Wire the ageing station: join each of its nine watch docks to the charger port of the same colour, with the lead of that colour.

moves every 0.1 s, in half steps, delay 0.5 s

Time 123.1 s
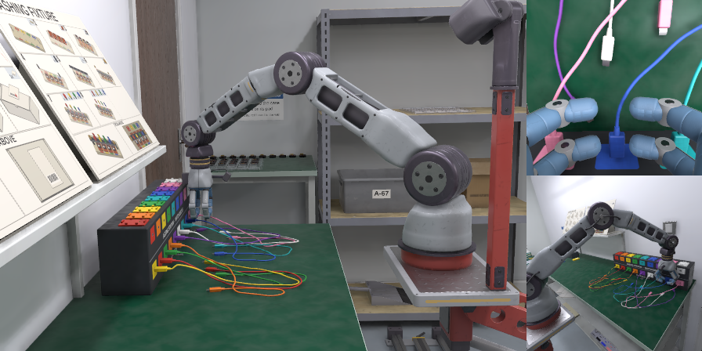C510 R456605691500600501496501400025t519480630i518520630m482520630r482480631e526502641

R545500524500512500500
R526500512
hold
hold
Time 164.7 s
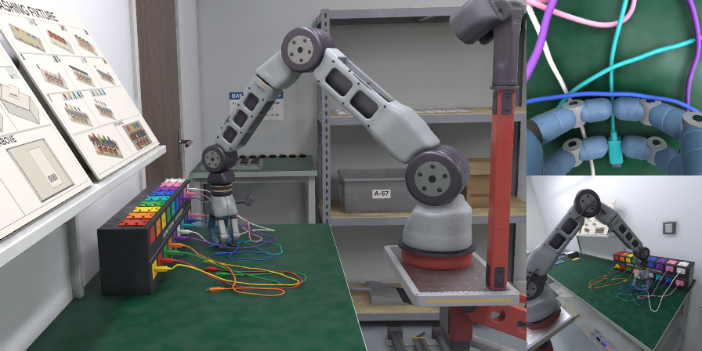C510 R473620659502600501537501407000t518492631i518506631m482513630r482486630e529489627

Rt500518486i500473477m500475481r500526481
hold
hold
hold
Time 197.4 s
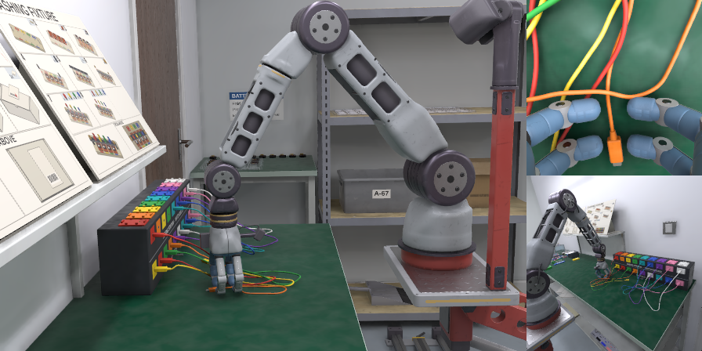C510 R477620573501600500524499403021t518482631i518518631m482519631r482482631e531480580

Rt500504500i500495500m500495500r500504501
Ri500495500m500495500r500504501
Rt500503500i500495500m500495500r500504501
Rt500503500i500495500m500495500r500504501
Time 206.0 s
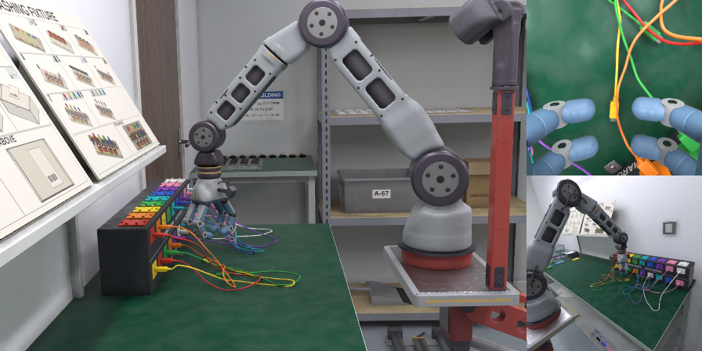C510 R467601618500600500432500427029t518477631i518522630m482522630r482478630e536476603

R523530530500502500500t500501500i500499500m500499500r500501500
R524540528500504500500i500499500m500499500r500501500
R519548522t500505498i500492497m500492497r500508497
R509550512t500500501i500500501m500500501r500500501
R502546504t500502500i500498500m500498500r500502500
R498536499t500498501i500503502m500504502r500496502
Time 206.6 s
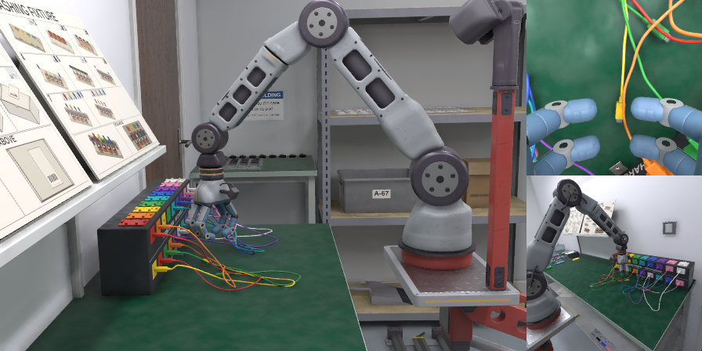C510 R469603621500600500431500428025t518480630i518520630m482520630r482480630e536476605

R488520486
R477506475
R470500470
R472502471
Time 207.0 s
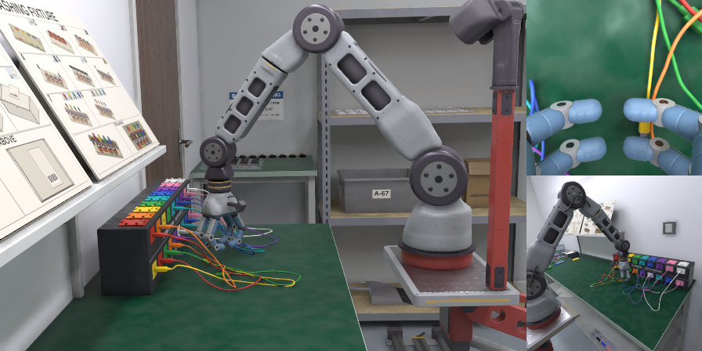C510 R473613625500600499430499429016t518483629i518515628m482515628r482485628e533479608

R485506481
R497510490
R508508496
R512506497
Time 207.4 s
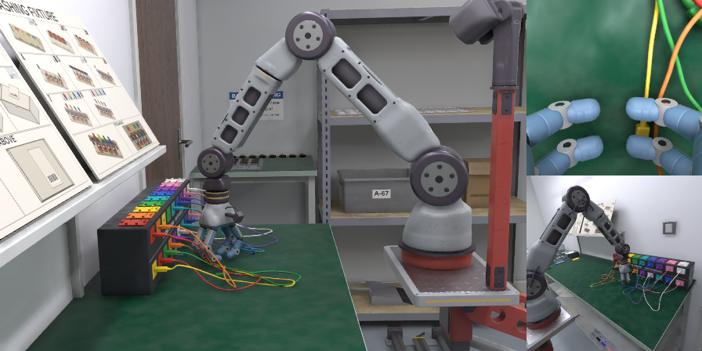C510 R470618623500600499430500429020t518481630i518518630m482518630r482482630e529482608

hold
hold
Rm500500501
hold
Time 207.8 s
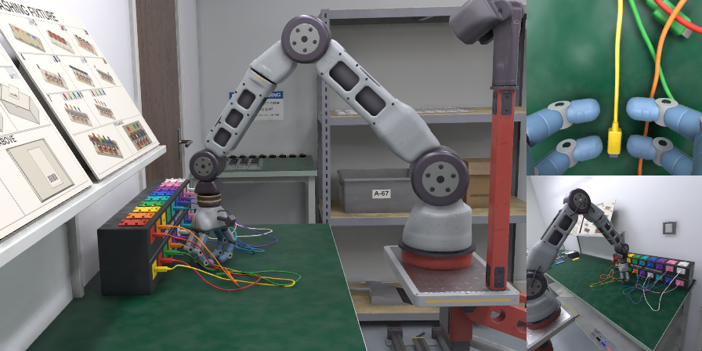C510 R466619619500600500430500429021t518481630i518518630m482518630r482482630e526484605

R501500498501502498500
R498500499501504498500
R497500498500506500500
R498502499498506499500
R498502499497502498500
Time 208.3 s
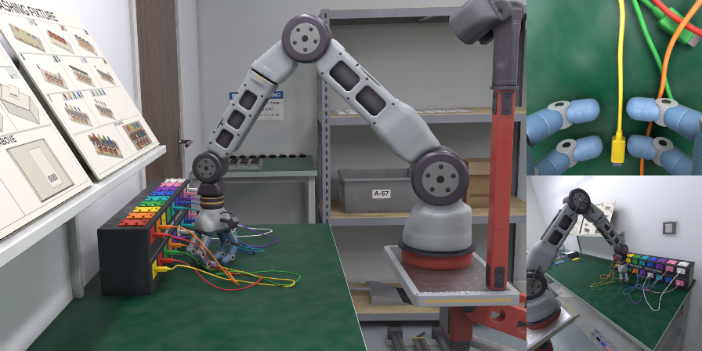C510 R468620618500600499430499429021t518481630i518518630m482519631r482481630e527484605

R500504500497500498500
R500506500t500502501i500499501m500498500r500501501
R500508500t500505500i500496500m500495500r500505500
R500508500t500505500i500495500
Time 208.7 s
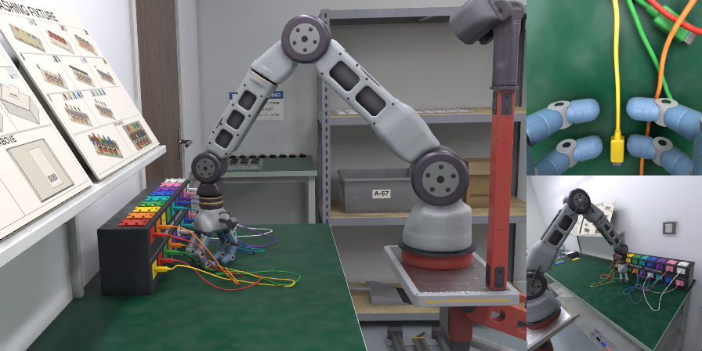C510 R468619618500600500428500431021t518481630i518518630m482518631r482481630e526484605

Rt500504500i500495500m500495500
Rt500503500i500495500m500495500r500504500
R502508501t500503500i500495500r500504500
Rt500503500i500495500m500495501r500504501
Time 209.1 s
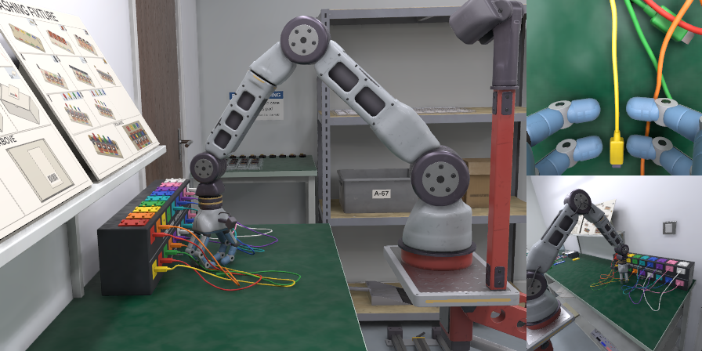C510 R468620618501600498427500431019t518482631i518517631m482518630r482481630e526485606

Rt500503500i500495500r500504501
Rt500503500i500495500m500500501r500499500
Rt500504500i500495500m500501500r500499500
Rt500504500i500495500
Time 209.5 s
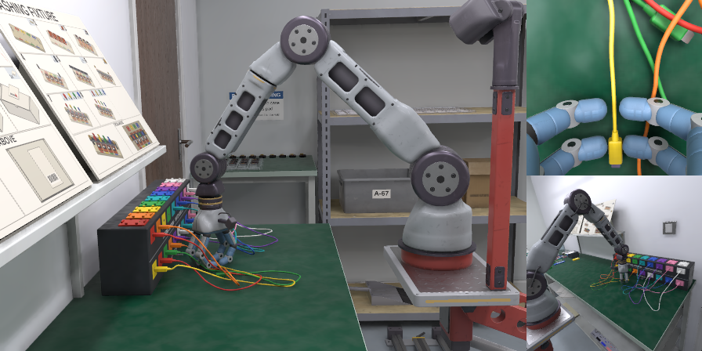C510 R467620618501600498427500431008t518487630i518511631m482514630r482486630e526485605

Rt500504500i500495500
Rt500504500
Rt500503497i500493496m500495498r500505498
Rt500510492i500483488m500484491r500516491
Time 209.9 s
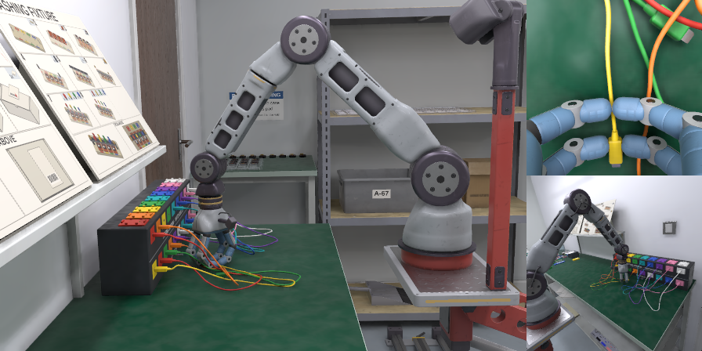C510 R467620618501600498427500431000t518491631i518506631m482514630r482487630e526485605

Rt500517487i500474479m500475483r500524483
Rt500518486i500472477m500474481r500525481
Ri500473477
hold
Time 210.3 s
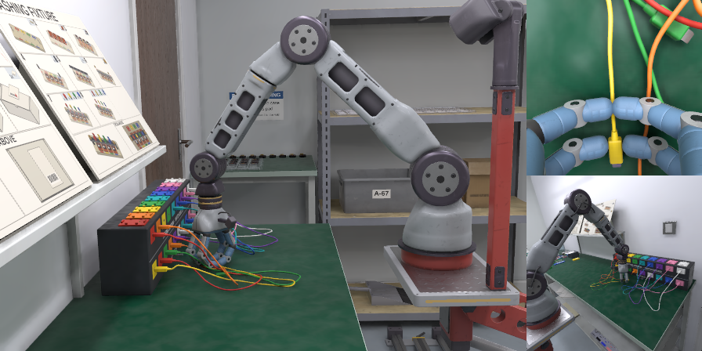C510 R467620618501600498427500431000t518492632i518506632m482514631r482487630e526485606

hold
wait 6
R513500490
R524490478
R527476471500490500500
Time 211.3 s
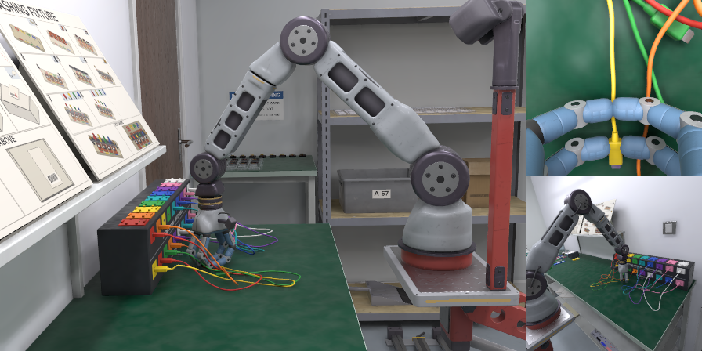C510 R467620618501600498427500431000t518493630i518506630m482512629r482489629e526485606

R522462474500478500500
R516454482500470500500
R509450492502466501500i500473477
R500448497502464501500
R494448498500462500500
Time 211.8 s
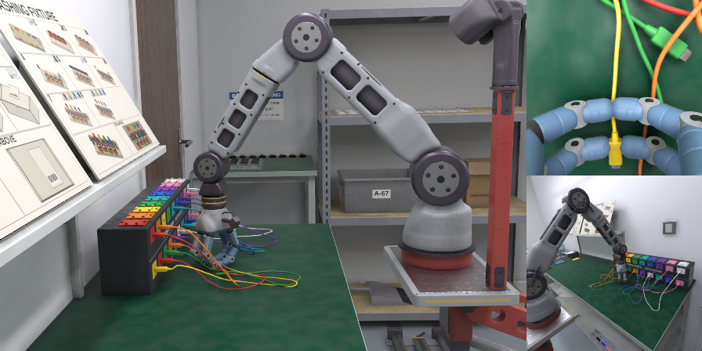C510 R471619615502600498428500431000t518493630i518505630m482512629r482488629e527483604

R485452496500462500500
R478454496502464501500
R472456494502464501500
R469458494499464502500
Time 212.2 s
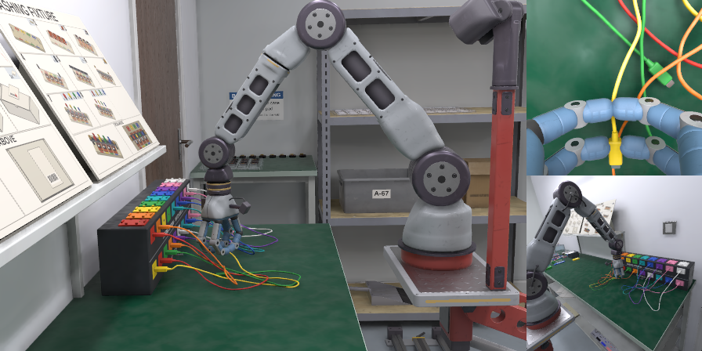C510 R474609611501600499445500416000t518493630i518505630m482512629r482488629e534477601

R465464493499464502500
R461468495502466501500
R461476495502478501500
R464484498
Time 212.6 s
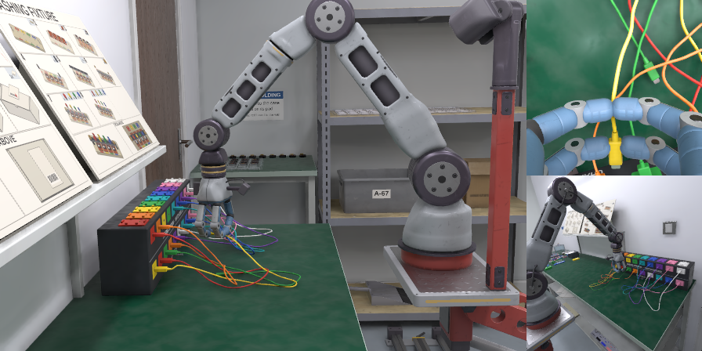C510 R470598611501600500470500405000t518493630i518505630m482512629r482488629e539473600

R478494499
hold
R500500500
hold
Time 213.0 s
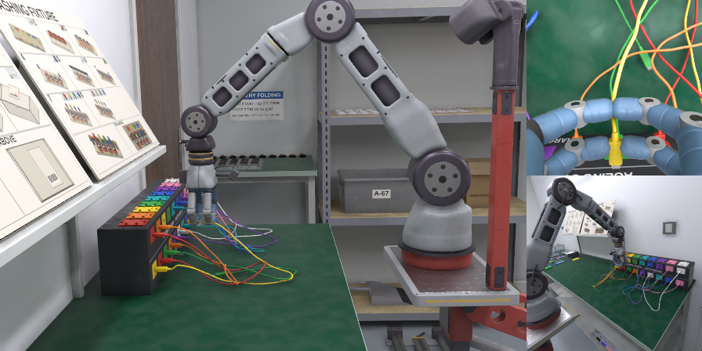C510 R462590610500600500495500400000t518493630i518505630m482512629r482488629e539473598

hold
hold
hold
hold
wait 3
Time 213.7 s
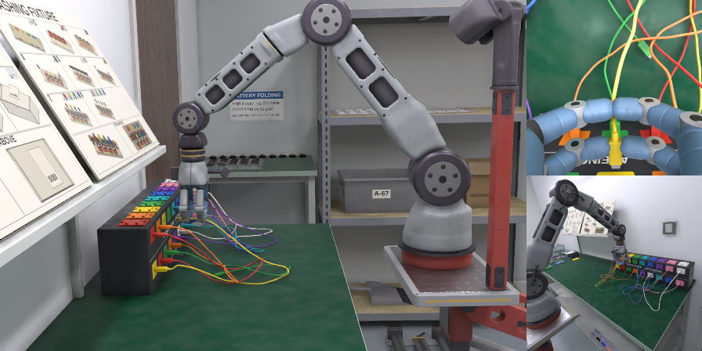C510 R458589610500600500496500400000t518493630i518505630m482512629r482488629e537475598

R484498501
R470498500
R467502500
R474504501
R479506501
R483508499
R487504500
R487498500
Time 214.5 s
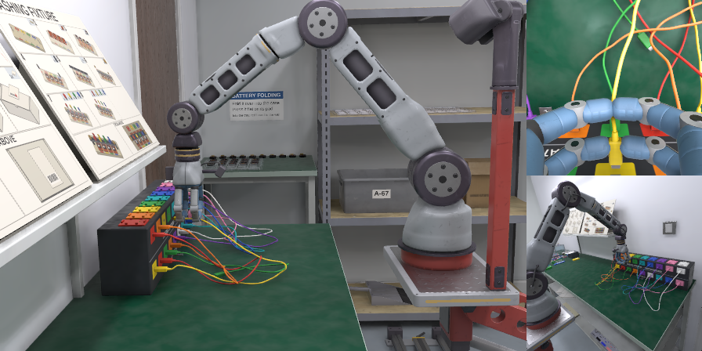C510 R454589610500600500496500400000t518493630i518505630m482512629r482488629e535476598

R486496502
R484496501
R483498499
R483500499
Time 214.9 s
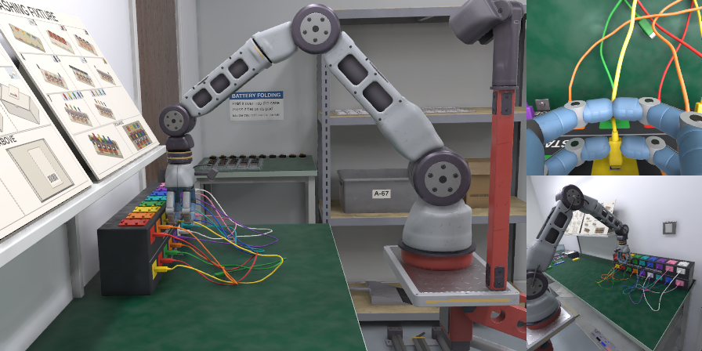C510 R450590610500600500496500400000t518493630i518505630m482512629r482488629e531479599

hold
hold
Rt500518486
hold
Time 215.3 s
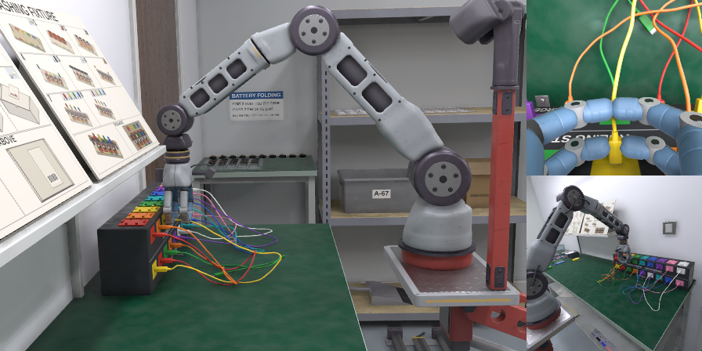C510 R449590610500600500496500400000t518493630i518505630m482512629r482488629e530480599

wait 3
R493500500500500500500t500517486i500474478m500475482r500525482
R498500499t500508492i500485488m500484490r500516490
Rt500494499i500504497m500500498r500500498
Rt500486501i500516500m500509501r500490501
R497500500t500485502i500519501m500511501r500489501
R500498500t500490501i500514502m500510502r500489502
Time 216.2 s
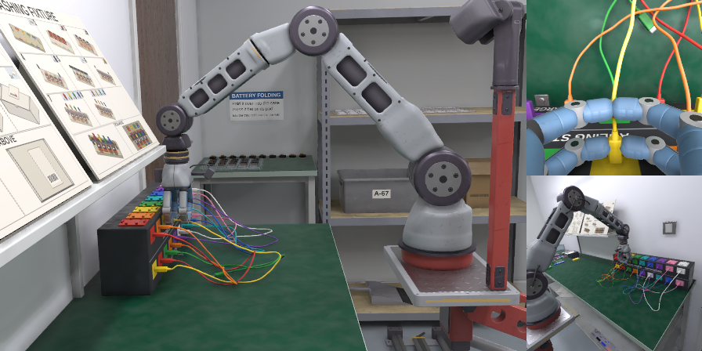C510 R449590610500600500496500400000t518493630i518505630m482512629r482488629e530480599

R507488500t500497500i500505501m500504501r500496501
R515478496
R532478491t500501500r500501500
R546486482500496500500
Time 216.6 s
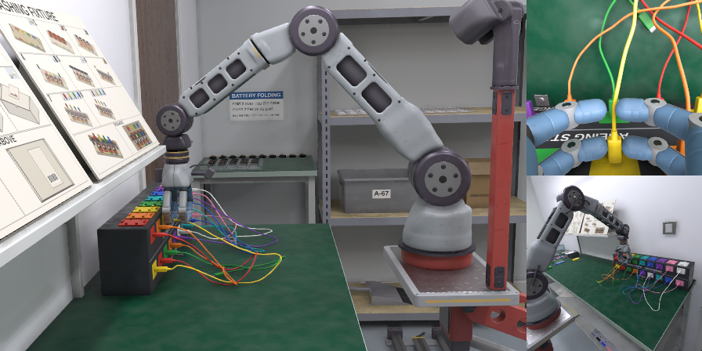C510 R448590610500600500496500400014t518483630i518513629m482516629r482484629e530480599

R559502475500490500500
R569518469500486500500
R575530467500484500500
R574534466500482500500
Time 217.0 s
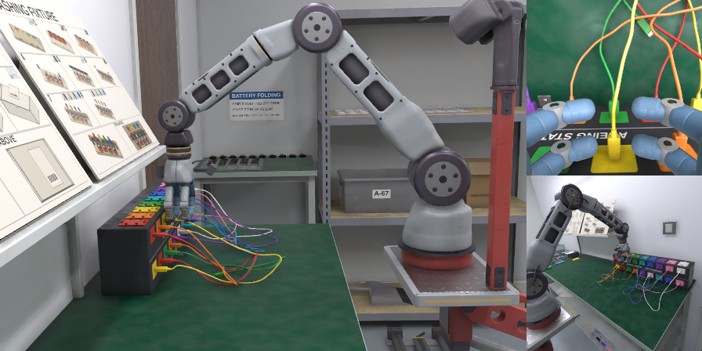C510 R451587609500600500496500400029t518477631i518522631m482523631r482477631e532479599

R563538470501484498500
R551540476500486497500
R532542484498490499500
R516538492500494500500
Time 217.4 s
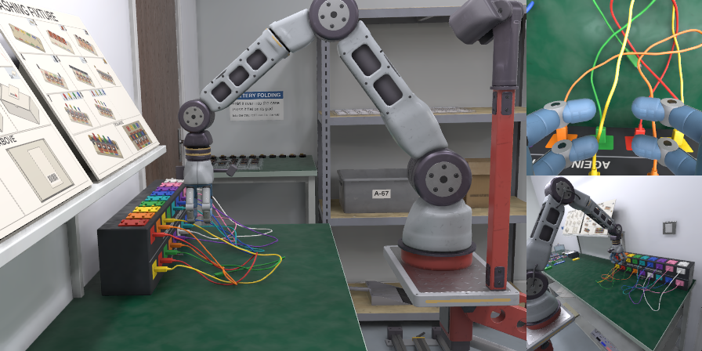C510 R464589604499600500504500400028t518478631i518522631m482523631r482478631e540472596

R504524498
hold
hold
R500500500
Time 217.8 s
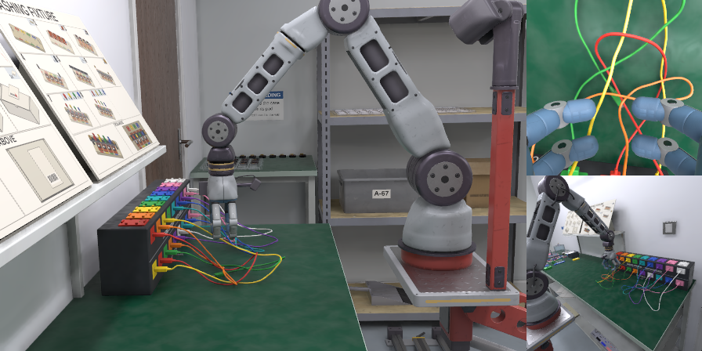C510 R477597597500600500516500401028t518478631i518522631m482523631r482478631e545469593

R503500502t500501500i500498500m500498500r500502500
R512500514t500505500i500495500m500495500r500505500
R524498528500498500500i500495500m500495500r500505500
R537496541m500496500r500504500
R545494549500498500500t500502498i500494497m500494497r500506497
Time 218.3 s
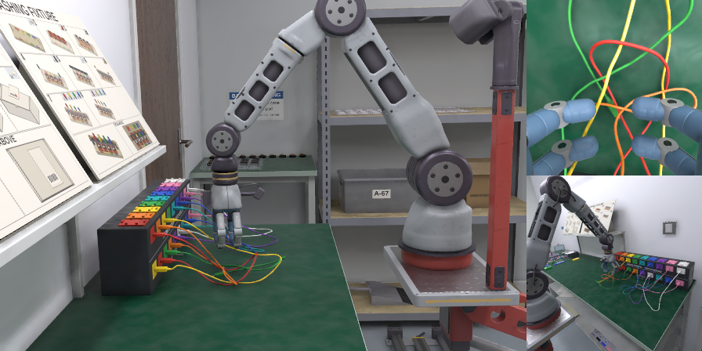C510 R478601597500600500517500401028t518478631i518522631m482523631r482478631e543470593

R555496560500498500500t500499500i500499500m500499500r500501500
R560502563500496500500t500499500i500498500m500498500r500501500
R551526549t500504498i500493497m500493497r500507497
R538552526501498498500t500501501i500501501m500501501r500499501
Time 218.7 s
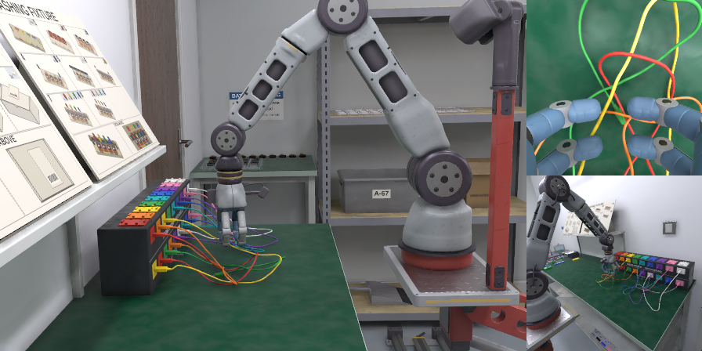C510 R481601601500600500518500402019t518482631i518518631m482518631r482482630e544469594

R524566505501498498500t500500501i500503501
R510562493500496500500
R504552488500498500500
R502540491m500501500
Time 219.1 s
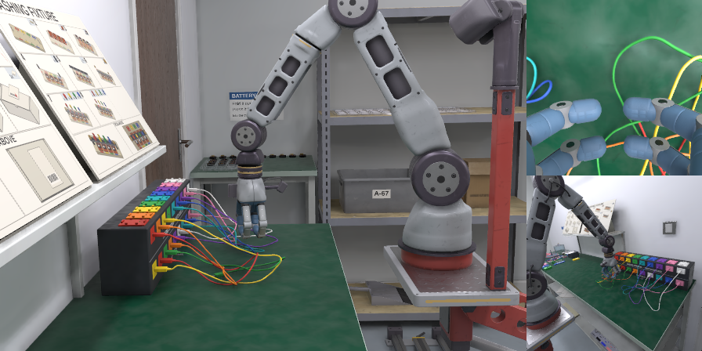C510 R493601613499600500520500402016t518483630i518515630m482515630r482485630e552466599

R499528494
R500520497t500503500i500499500m500498500r500502500
R501512498t500506500i500495500m500495500r500505500
R500508500m500495500r500505500
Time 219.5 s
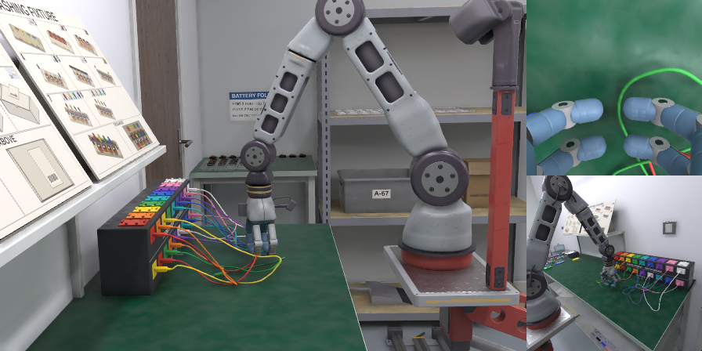C510 R497614614500600500522500402016t518484631i518516630m482516631r482484631e545470603

R500506500i500495500m500495500r500505500
Rt500503500i500495500m500495500r500505500
Rm500495500r500505500
Rt500503500i500495500m500495500r500505500
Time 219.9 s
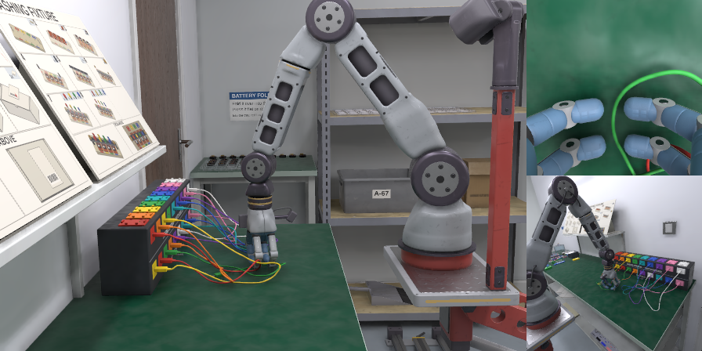C510 R497620613500600500522500402014t518485631i518516630m482516631r482485631e540473603

Rt500503500m500495500r500505500
Rt500503500i500496500m500495500r500505500
Rt500504500i500495500m500495500
R502506501t500504500i500495500m500495500r500505500
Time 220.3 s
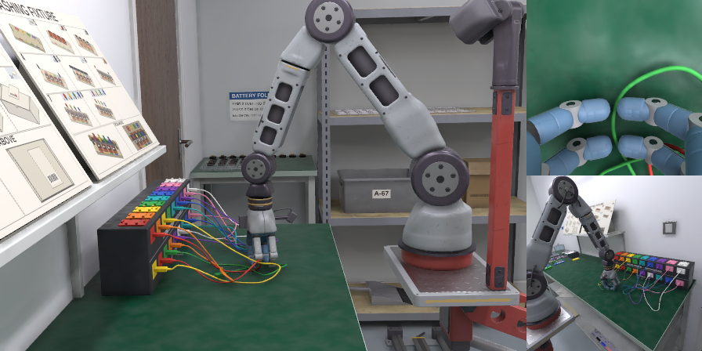C510 R497620613500600500522500402004t518490630i518510630m482510630r482491630e539473603

R512502507500498500500t500505500i500494500m500499500r500506500
R523500515501496498500t500504497i500493496m500492496r500507496
R537498523501490498500t500512491i500481487m500481487r500518487
R547496531500486500500t500518485i500473477m500471477r500526477
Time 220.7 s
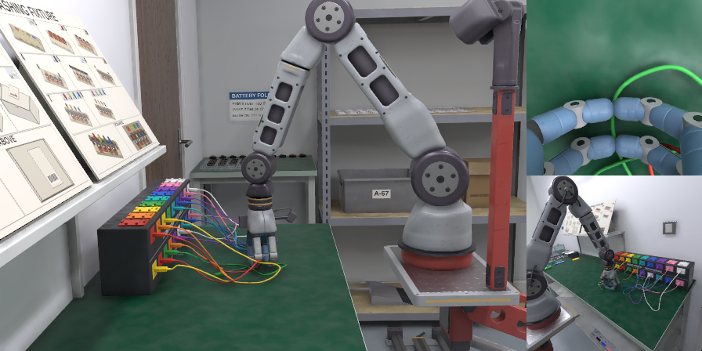C510 R497620613500600500522500402000t518493631i518507631m482507631r482493631e540473603

R558496539500482500500t501520483i500471474m500470474r500528474
R563498543500480500500
R561500542500480500500i500472475
R555502537501482498500t500519484
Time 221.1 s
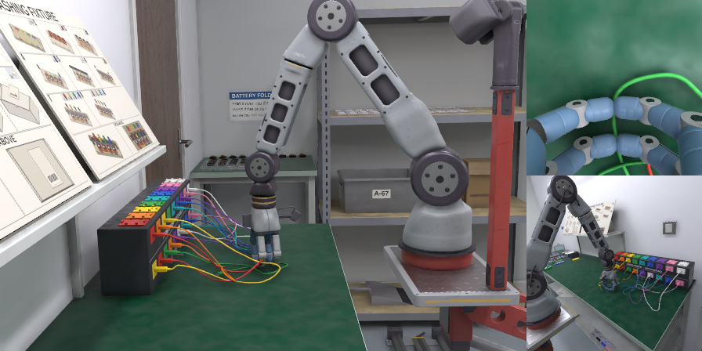C510 R500619615500600500524500403000t518493632i518506632m482508632r482495632e541472604

R543502530501488498500
R533500523m500471475r500528475
R519498512t500511490i500481484m500480483r500519483
Rt500496496i500500494m500499494r500500494
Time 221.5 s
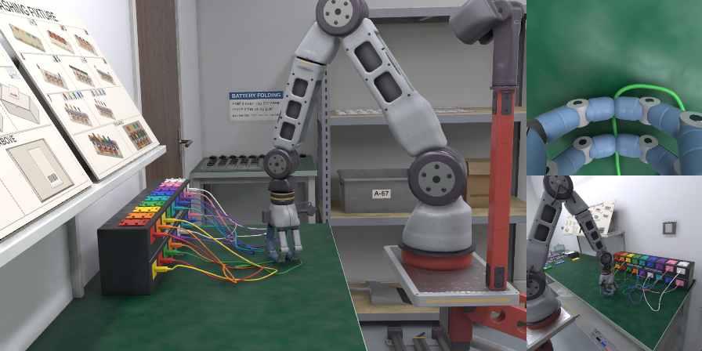C510 R513619623500600500537500407000t519495631i518506632m482507632r482495632e547470609

R500498500t500485500i500514498m500513498r500485498
Rt500484501i500517500m500516500r500483500
Rm500515502r500485502
Rm500506501r500494501
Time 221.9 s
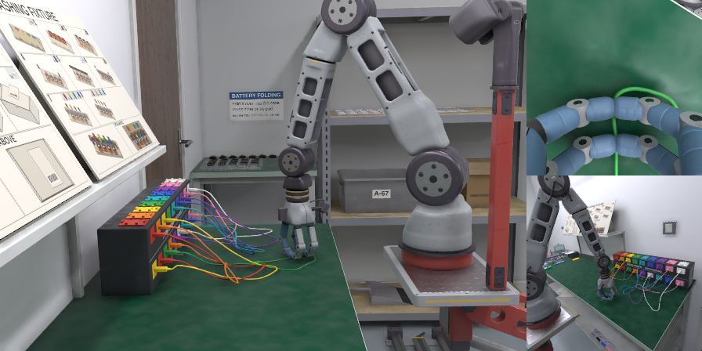C510 R522619628500600500544500410000t519494631i518506632m482507632r482495632e551468613

Rt500499500i500502501
hold
R499496502
R500478500
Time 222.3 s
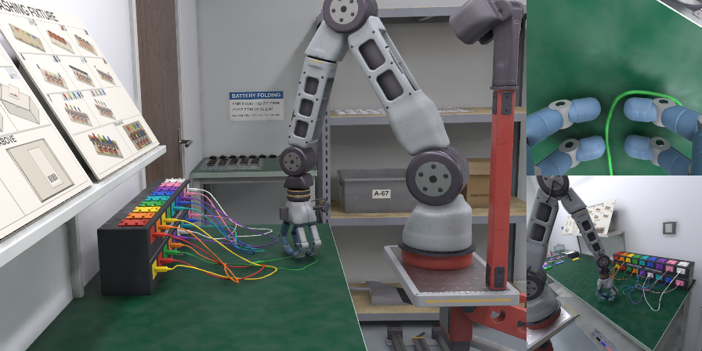C510 R522619629500600500544500410023t519480631i518518630m482519630r482481630e552468613

R500456500t500501500
R500436500
R498422499500498500500
R489408494
R476408489500498500500
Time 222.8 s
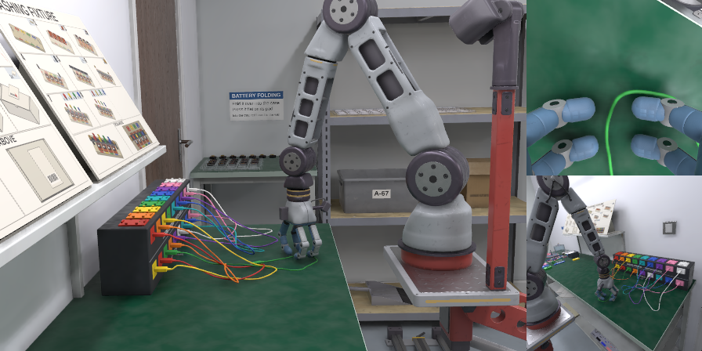C510 R522618629500600500544500410029t519477631i518522631m482522631r482478631e552468613

R447444474500498500500
R421486462498496499500
R416518461
R427530467
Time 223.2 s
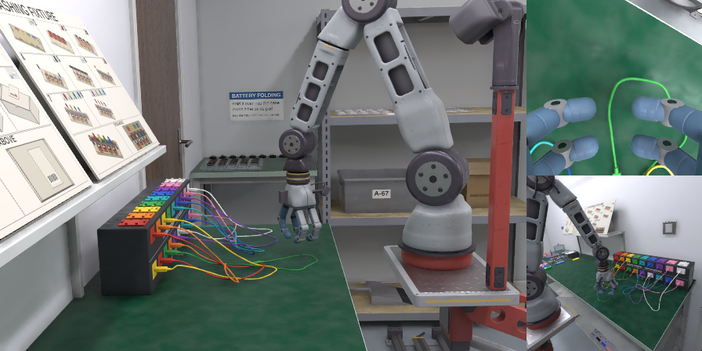C510 R522606629500600500544500410028t519478631i518522631m482522631r482478631e565461607

R448536476
R467536485
R485522494
hold
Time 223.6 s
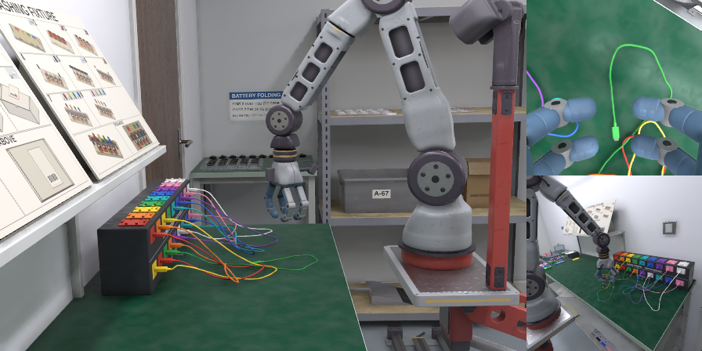C510 R511593624501600500546500411028t519478631i518522631m482522631r482478631e569459601

hold
R500500500
R500504500t500501500i500498500m500498500r500502500
R503520502500496500500t500501499i500497499m500497499r500503499
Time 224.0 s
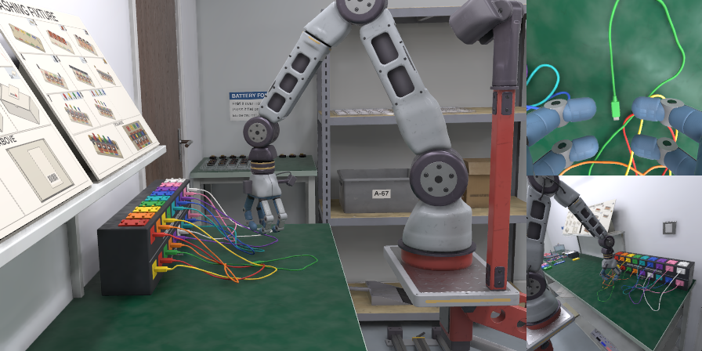C510 R499600619501600500546500411028t519478631i518522631m482522631r482478631e556464602

R508538506t500504498i500493497m500493497r500506497
R505552506500496500500t499500500i500499500m500499500r500501500
R502558504502494501500t500500501m500502501r500499501
R502554501t500499501
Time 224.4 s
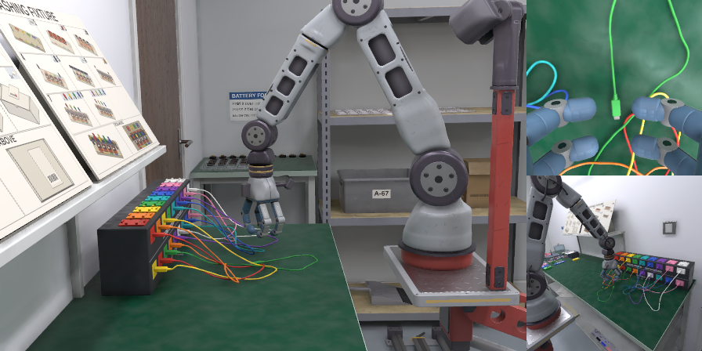C510 R499601618501600500546500411028t519478631i518522631m482522631r482478631e555465602

R503544500
R500534500501500498500i500501500
R500524500501500496500t500502500i500498500m500498500r500501500
R500516500t500506500i500495500m500495500r500505500
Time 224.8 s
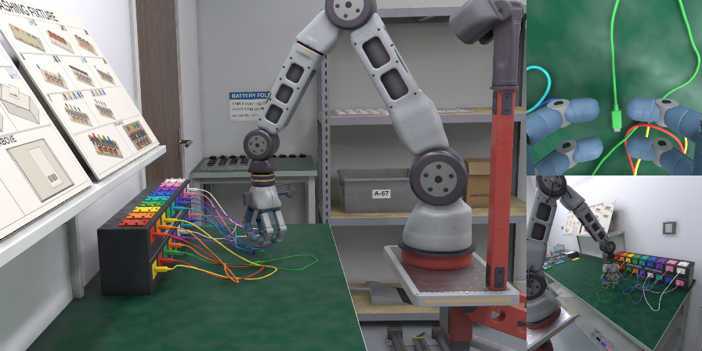C510 R500608619501600500548500412021t519481630i518518629m482517629r482482629e550467604

R500510500501500498500t500505500
R500508500t500504500i500495500m500495500
Ri500495500m500496501r500504501
Rt500502500i500495500m500496501r500504501
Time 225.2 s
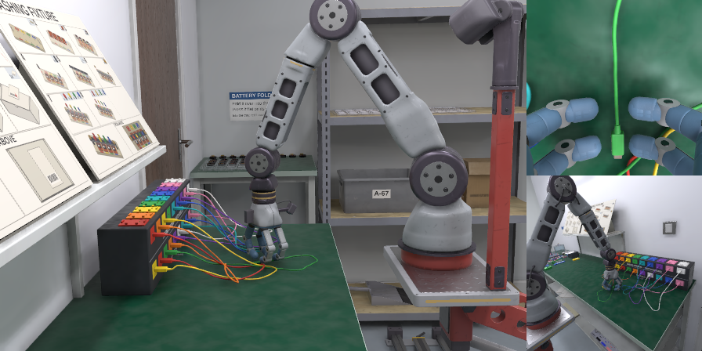C510 R500618619501600501550500413024t519480631i518520631m482520630r482480630e542472606

R500508500t500503500i500495500m500496501r500504501
Rt500503500i500495500m500495500r500504500
Rt500503500i500495500r500504500
Rt500503500i500495500r500504500
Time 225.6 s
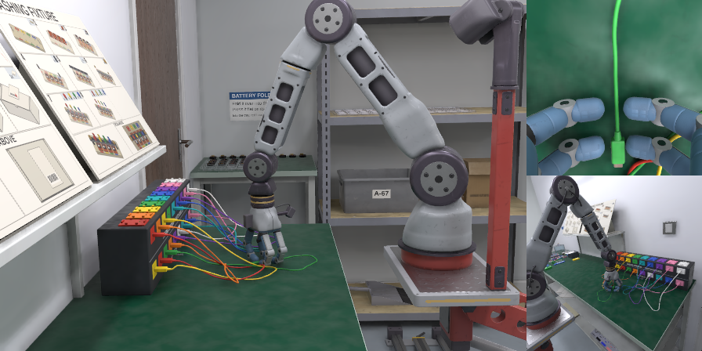C510 R500620619502600501550500414014t519485630i518515630m482517630r482484630e540473606

Rt500503500m500501501r500499501
Rt500504500i500496500r500499501
Rt500504500i500495500
hold
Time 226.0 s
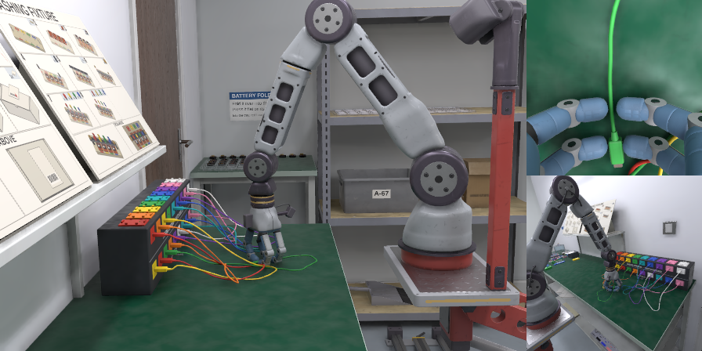C510 R500620619502600501550500414005t519488630i518509630m482514630r482486630e540473606

Rt500499500i500499500
Rt500507495i500489493m500490495r500510495
Rt500513490i500480484m500480487r500520487
Rt500518486i500474477m500474481r500526481
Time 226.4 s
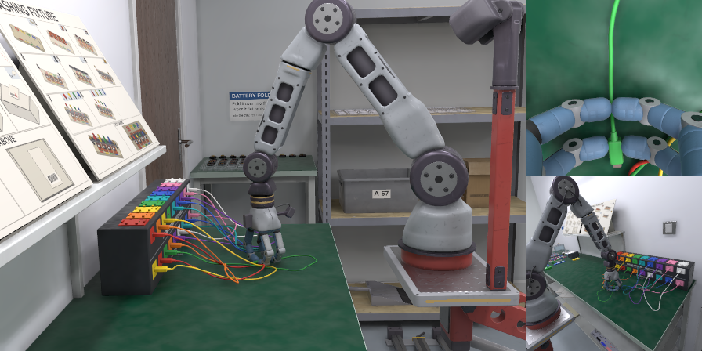C510 R500620619502600501550500414000t519491631i518506631m482514630r482487630e540473606

Ri500474478m500475482r500525482
hold
Ri500474479
hold
